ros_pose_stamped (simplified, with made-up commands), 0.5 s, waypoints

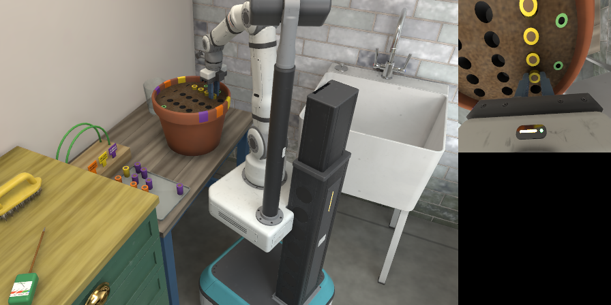R 442 -137 228, 1 0 -100, 1 -100 0, 22. Base. Camera -576 920 1046, 52 -60 -61, -75 -67 1
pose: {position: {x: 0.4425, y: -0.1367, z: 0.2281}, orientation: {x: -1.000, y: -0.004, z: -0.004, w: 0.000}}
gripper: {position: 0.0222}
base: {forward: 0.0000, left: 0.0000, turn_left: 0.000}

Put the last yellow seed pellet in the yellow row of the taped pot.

pose: {position: {x: 0.4426, y: -0.1367, z: 0.2335}, orientation: {x: -1.000, y: -0.004, z: -0.005, w: 0.000}}
gripper: {position: 0.0372}
